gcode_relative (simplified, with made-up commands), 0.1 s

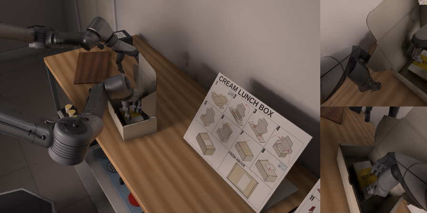R 672 -43 57, 0 0 -100, 72 70 0, 40, tips 14 22 134, 25 78 135, 6 79 135, -11 80 132. L 719 137 146, 5 -9 -99, -97 24 -7, 57, tips 13 -14 134, 25 -87 135, 7 -87 135, -12 -87 131. Base. Camera 418 -1110 920, 26 75 -60, 94 -33 0

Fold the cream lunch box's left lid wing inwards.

T1 G91 G1 X0.0 Y0.0 Z0.0 A0.0 B0.0 C0.0 S41.2
T2 G91 G1 X-10.9 Y-0.7 Z-0.6 A-1.8 B-1.6 C0.8 S56.7
